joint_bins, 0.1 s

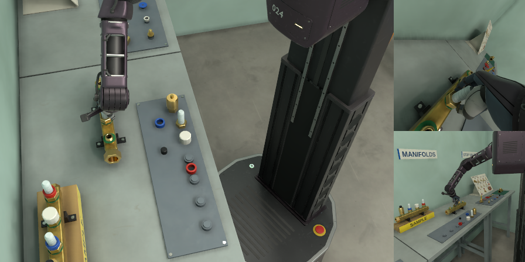R joints 72 34 -123 75 68 -80 161, 450 -294 81, -1 0 -100, -26 -97 0, 13, tips 1 29 102, 20 56 105, 5 52 104, -9 35 49, -18 35 44. Torso joints 850. Base. Camera 786 499 1123, -38 -46 -80, -77 63 0

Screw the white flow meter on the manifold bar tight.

130 130 127 133 124 129 127 128 129 125 128 128 130 128 128 130 128 128 128 128 128 128 129 128 128 128 128
